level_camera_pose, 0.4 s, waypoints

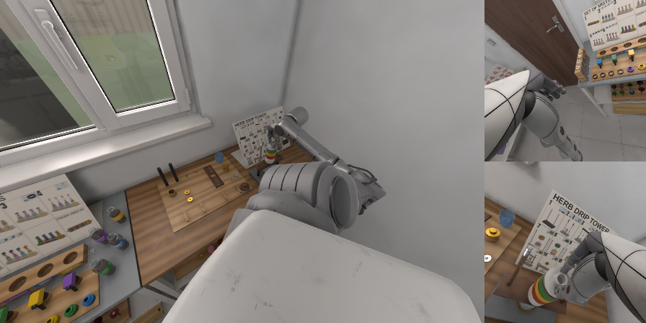R 162 537 696, -1 100 1, -40 -1 92, 11, tips 15 29 134, 18 65 136, 7 48 68, -11 47 60. L -572 401 -387, 0 100 0, 91 0 -41, 104, tips 9 10 133, 25 -112 135, 6 -113 135, -11 -113 131. Base. Head -66 44. Camera 774, 0 70 72, 100 0 0
R541634424499600501460499592011t500500500i500500500m500500500r500500500 L357600153500600500591500459104t500500500i500500500m500500500r500500500 B500500500 E500500

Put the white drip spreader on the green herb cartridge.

R541635424499600501460499592000t500508499i500492498
